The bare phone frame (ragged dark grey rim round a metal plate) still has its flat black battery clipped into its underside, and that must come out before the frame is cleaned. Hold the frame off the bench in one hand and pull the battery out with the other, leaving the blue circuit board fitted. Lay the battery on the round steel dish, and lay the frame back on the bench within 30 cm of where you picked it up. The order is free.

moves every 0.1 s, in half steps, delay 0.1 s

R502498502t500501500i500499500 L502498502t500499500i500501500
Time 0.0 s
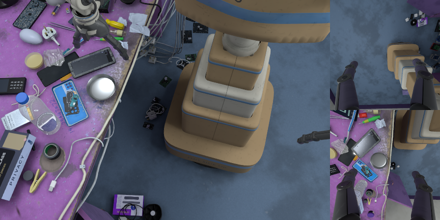C567 R447692377500600500595500470126t500426646i500574647e419608419 L596701304500600500405500530126t500575646i500426647e644609316

R500506500500504500500t500512500i500488500 L490498504504498506500t500488500i500512500
R496520498500510498500 L472498509508494514500
R492534494500516494500t500510499i500490499 L456498513514492522500t500490500i500511500
R490542492500518492500t500507499i500490499 L446496515518490526500t500493500i500511500
R488548494502522494500t500506500i500489500 L438496517521488530500t500494500i500511500
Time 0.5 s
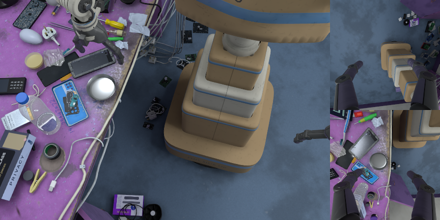C567 R446698375503600500593497462105t500439646i500560647e418611418 L589701305489599508404488526105t500561646i500440647e645611315

R488550496500524494500t500505500i500488500 L436494517521488530500t500495500i500511500
R486548500500524496500t500506500i500488500e490542504 L438494517523490532500t500494500i500511500
R482546508500524496500t500507500i500489500e490544514 L440492515523490532500t500493500i500511500
R482544514500524498500t500508500i500495500e490542520 L442492513523488532500t500492500i500511500
R484542520498526500500t500508500i500496500e494540524 L442492515523488530500t500492500i500512500
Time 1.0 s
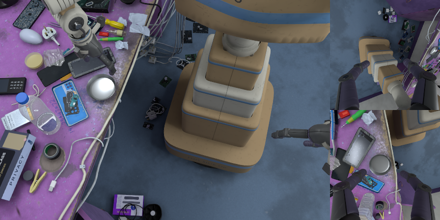C567 R442711375508600501582493443077t500449646i500543647e415621419 L572699310462589524410459511077t500551647i500457647e647619314

R486536526498524502500t500508500i500498500e495536532 L444490515521490530500t500492500i500505500
R487532530498524502500t500501500i500491499e497532536 L444490513523490532500t500492500i500505500
R487528532500524502500t500514499i500472495e499528534 L446490513523490532500t500493500i500504500
R485528534500526502500t500505500i500495500e503520534 L446488511523490532500t500500499i500502499
R485526538500526502500t500501500i500509501e503518538 L446488513523490532500t500489498i500519496
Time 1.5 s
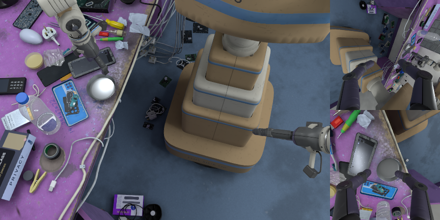C567 R437721382507600498567494426046t500463646i500526645e415630428 L556697313438569536424436492056t500539646i500467647e648629313

R483520540500524504500t500495500i500516502 L448488511523490530500t500495500i500501500
R483516542500524506500 L450488513525490530500t500495501
R485510538500522506500 L450486511525490532500
R487506536502518504500e505508530 L452486511523490532500t500499500
R487502536504516504500e504502526 L454486513523490530500
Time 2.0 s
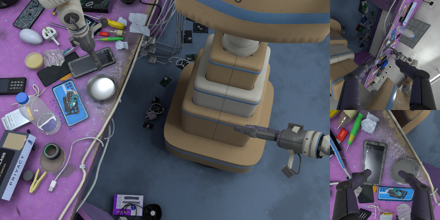C567 R432727392503600497550496413064t500459646i500540647e416635440 L541693316419541542445422470047t500533647i500469647e647643314

R487500534504514504500e504500522 L454486513523490530500
R489498532504514506500e504502520 L454488513523490532500
R494498522e502500512 L468488511516492524500
R498496510 L486494506508496512500
L500496502
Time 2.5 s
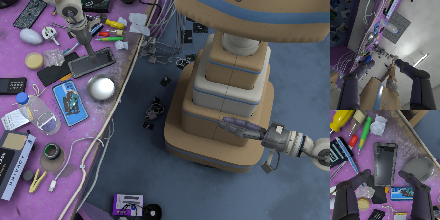C567 R429727400500600500541500409064t500459646i500540647e418636447 L530689319410514541466419453048t500532646i500468647e643657316

hold
hold
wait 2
R504494502 L504496504
hold
R504496502500502500500
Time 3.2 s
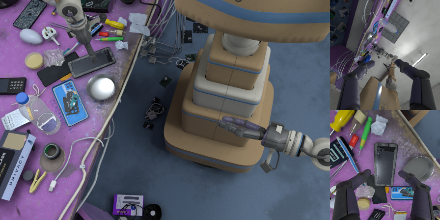C567 R429727400500600500541500409064t500459646i500540647e418636447 L530689319410513541467418453048t500532646i500468647e643658317

L502496502
hold
R502502502
R504526500498500504500
R504550500498500506500
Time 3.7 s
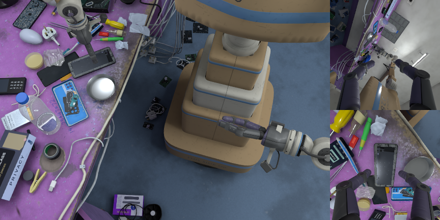C567 R429728400500600500540500408064t500459646i500540647e418636447 L530689319410513541467418453048t500532646i500468647e643658317

R504552500
R502542500
R500528502
R502518502
R502506502
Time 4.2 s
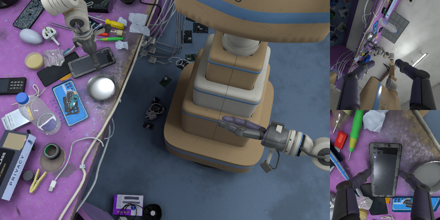C567 R429740399498600500540501408065t500459646i500540647e416636440 L530689319410514541466418453048t500532646i500468647e643658317

hold
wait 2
Rt500507500i500490499
R502496500
R502494500
R502496502t500507500i500491500
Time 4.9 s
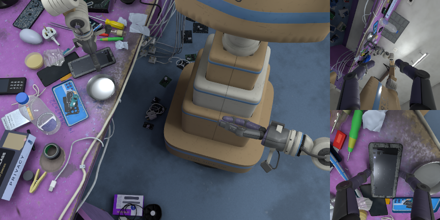C567 R429740399497600499540500408061t500460646i500538646e416636440 L530689319410513541467418453048t500532646i500468647e643658317

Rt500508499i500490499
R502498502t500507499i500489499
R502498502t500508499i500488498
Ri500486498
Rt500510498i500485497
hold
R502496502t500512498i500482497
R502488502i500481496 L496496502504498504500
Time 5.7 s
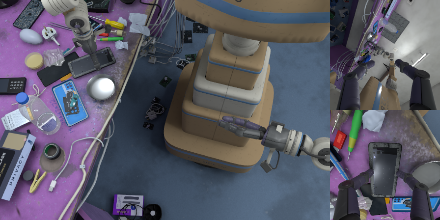C567 R429739399498600499540500408053t500465646i500535646e417636441 L530689319410513541467418453048t500532646i500468647e643658316

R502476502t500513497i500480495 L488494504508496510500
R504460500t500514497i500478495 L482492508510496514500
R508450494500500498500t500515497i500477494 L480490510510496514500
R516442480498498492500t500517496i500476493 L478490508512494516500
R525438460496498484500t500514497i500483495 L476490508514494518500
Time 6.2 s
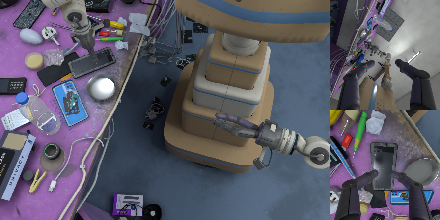C567 R430731398499600499540499408021t500478643i500515642e417636444 L525687320408502538476420446048t500532646i500468647e641663318

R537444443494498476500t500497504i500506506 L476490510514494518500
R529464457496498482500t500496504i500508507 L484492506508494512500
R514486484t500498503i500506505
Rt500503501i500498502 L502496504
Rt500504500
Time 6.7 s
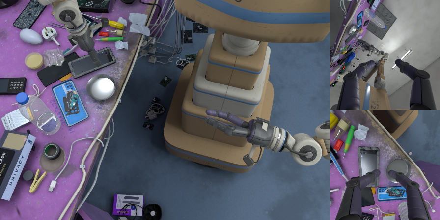C567 R436722389511599495541491409017t500482646i500515646e416634441 L521686321407490535486422439048t500532646i500468647e637670321

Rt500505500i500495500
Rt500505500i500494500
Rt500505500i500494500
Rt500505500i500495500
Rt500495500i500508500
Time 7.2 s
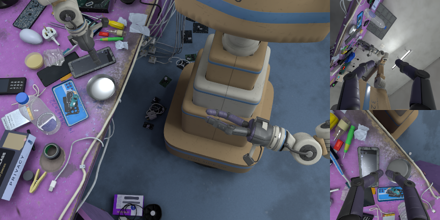C567 R436722389511599495541491409002t500489646i500508647e416634440 L521686322407490534486422439048t500532646i500468647e637670321

R500500504500500502500t500482500i500521499
R496502508t500470500i500532500
R496504510500502502500i500526500
R496506512500502504500
R494506512
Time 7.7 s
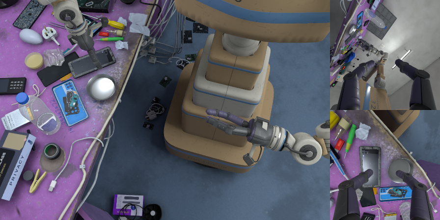C567 R435723390510599495540492409059t500461646i500537647e417634441 L521686322407490534486422439048t500532646i500468647e637670321

R492504512500500504500
R492504514502502504500
R494504514502502506500
R494504514
R494504514502500504500
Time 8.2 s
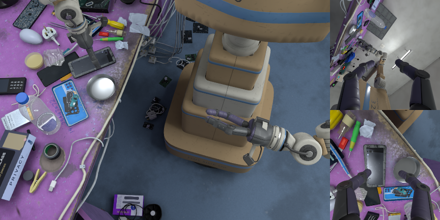C567 R432725394506600496540494408064t500459646i500540647e417635443 L521686322407490534486422439048t500532646i500468647e637670321

R494502514502500504500
R494500514502500504500
R496500512502500504500
R496500512502500504500
R496500512502500504500
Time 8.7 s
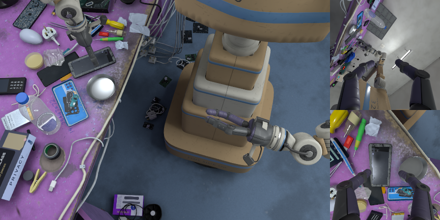C567 R431727397503600498540497408064t500459646i500540647e418635445 L521686322407490534486422439048t500532646i500468647e637670321

R496500512502500504500
R498498510502500504500
R500498510502500504500
R500498506
hold
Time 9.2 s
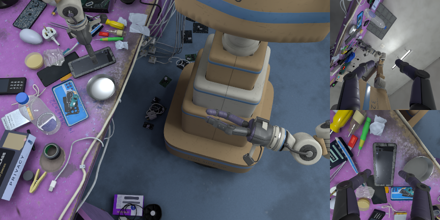C567 R429727399500600500540500408064t500459646i500540647e418635446 L521686322407490534486422439048t500532646i500468647e637670321

hold
hold
R504522502498500502500
R506546502498498506500
R506550502
R502540502
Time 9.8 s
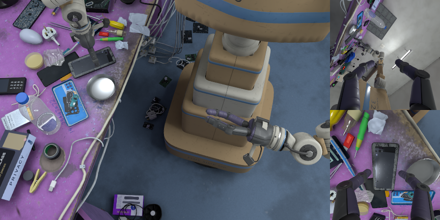C567 R430734400498600500541501409064t500459646i500540647e417635444 L521686322407490534486422439048t500532646i500468647e637670321

R502530502
R502518500
R502508502
hold
hold
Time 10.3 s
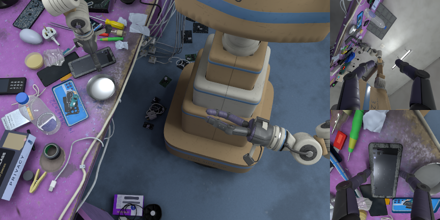C567 R430740400497600499541501409066t500458646i500541647e416636440 L521686322407490534486422439048t500532646i500468647e637670321

Ri500499500
Rt500507500i500490499
R502498500
R502496500
Rt500507499i500491499
R502498502t500508499i500490499
Rt500508499i500489499
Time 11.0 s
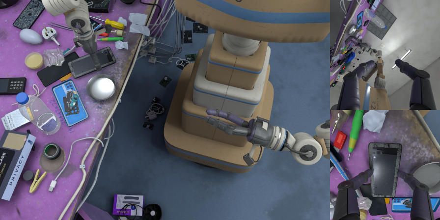C567 R430740399497600499541500409055t500464646i500535646e416636440 L521686322407490534486422439048t500532646i500468647e637670321

R502498502t500508499i500488499
Rt500509499i500486498
hold
Rt500511498i500484497
Rt500512498i500482497
R502498502t500513497i500481496
R502492502t500514497i500479495 L498496502502498504500
R502486502 L494494504504498506500
R502476500t500516497i500477495 L490492506506498508500
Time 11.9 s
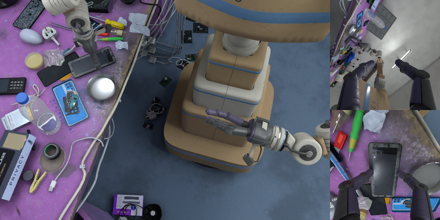C567 R430739400497600499541500409053t500465646i500535646e417636441 L520686322407489534487423438048t500532646i500468647e637671322

R502468500t500517496i500475494 L490492506508496510500
R504460498500500498500 L490494506508496510500
R508452492498500496500t500518495i500473492 L488492508508496510500
R520446474496500490500t500519495i500471491 L486492508508496512500
R531446453496498482500 L486490508510496512500
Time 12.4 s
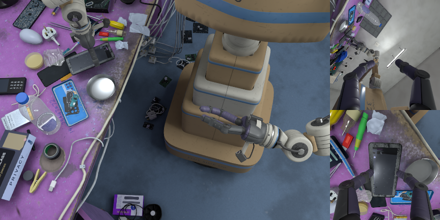C567 R430731398499600498541499409053t500465646i500535647e418635444 L517684323407479530495426433048t500532646i500468647e634676324

R541448435494498474500t500521494i500469490 L484490508510494512500
R549450423491496470500t500522494i500468489 L484490508510494514500
R551448423491496468500t500523494i500466489 L484490510510494514500
R553444425493496468500 L484490510512494514500
R551440427493498468500t500524493i500464487 L486490510512494512500
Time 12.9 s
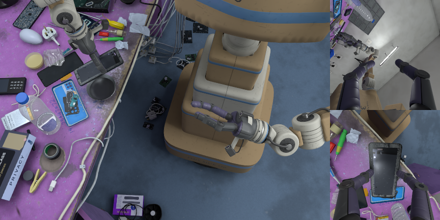C567 R441718381522597493541484410053t500465646i500535647e415633436 L512682325409466524506433426048t500532646i500468647e628683330

R549436429493496468500t500525493i500463487 L486490510510494512500
R549432431493496470500t500526492i500462486 L482486512510494514500
R549430431493496470500t500527492i500460485 L478484512512494514500
R549428435493496470500 L472480511510494510500
R549428437495496470500t500529491i500458484 L468478511506496506500
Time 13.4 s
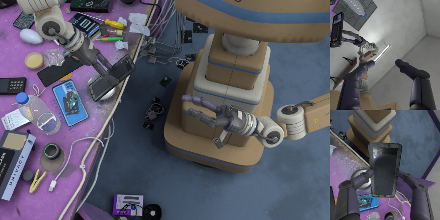C567 R454701362548587489537468413053t500465646i500535647e414630423 L507679327413453515517442420048t500532646i500468647e621689336

R549426437495496470500t500530490i500457482e503478450 L468478509502498504500
R547426437495496472500 L470478507502498502500
R547424439493496472500t500531489i500455481 L472478507
R549424441493496470500t500532489i500454480 L474480506
R547424443493496470500t500533488i500453479 L478482504
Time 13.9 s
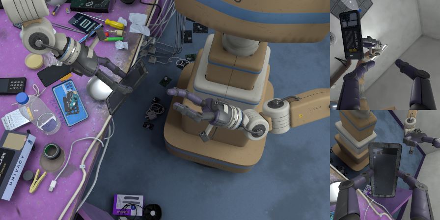C567 R467682345570571488531456415053t500465646i500535647e416625410 L498674328414450511521446419048t500532646i500468647e613690338

R545424443495496470500 L478482504
R541430449496496474500t500534487i500451477 L480484504
R533442459496496478500 L484486504
R520466480t500536486i500449475 L492490504
R510486496
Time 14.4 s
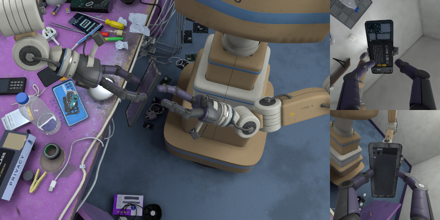C567 R478663331585552489522447418053t500465646i500535647e419624399 L492670329414450511521446419048t500532646i500468647e608689338

R504494502t500537485i500447473
hold
Rt500539484i500446472 L502496502
L488490502500498502500
L476484506500498504500
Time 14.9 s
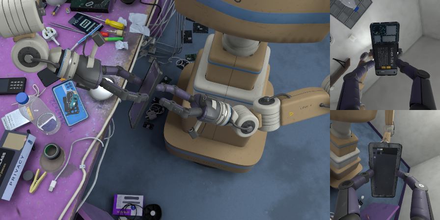C567 R479662330586550489521446419053t500465646i500535647e420624398 L491670329414450511521446419048t500532646i500468647e608689338

L476484506500498502500
L484486504
L490486502
L494490502
L496492502
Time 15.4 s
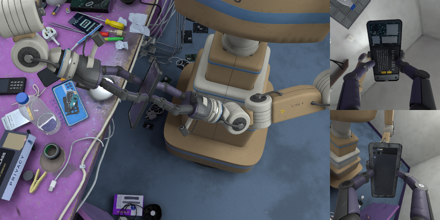C567 R479662330586550489521446419053t500465646i500535647e419624398 L486667330415449510523446419047t500532646i500469647e602688339

R506498502500500498500
hold
hold
Lt500495500i500504501
hold
Lt500495500i500505500
Lt500499500
Li500506500
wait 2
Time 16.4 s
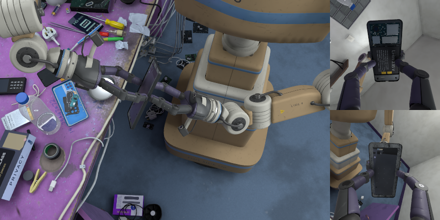C567 R478662330586550489521446419053t500466645i500535647e419624398 L485666330414449510522446419045t500532647i500471647e602688338

Li500506500
hold
Li500502499
Lt500484496i500522493
Lt500469489i500541481
Lt500459481i500553468
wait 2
L494492504t500460481
L488488506
L484488508
L482488510
L488492512
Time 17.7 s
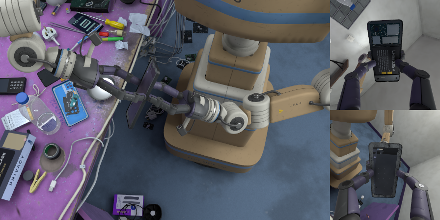C567 R477661330586550489521446419053t500466645i500535647e419623398 L484666330414449510522446419044t500532646i500471646e601688339

L494496512
L502500510
L510504508
L512504506
L514506506
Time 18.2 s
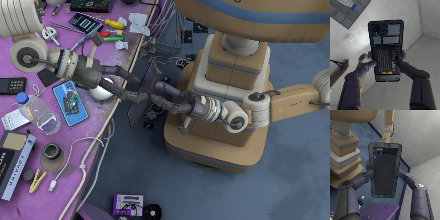C567 R478662330586550490522446419053t500465645i500535647e420624398 L485667331414449510523446419044t500533646i500472646e601688339

L518506504
L520508502
L516504502
L508500500
hold
